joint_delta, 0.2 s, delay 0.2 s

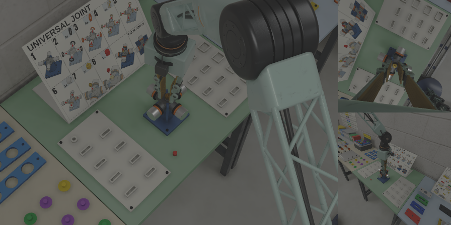R joints 25 48 90 0 42 -133, 810 -360 139, 0 0 -100, -95 -31 0, 24. Torso joints 166. Base. Camera 293 255 1359, 33 -40 -86, -74 -68 3

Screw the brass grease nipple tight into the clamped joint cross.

R500499501500500496488 B500500500
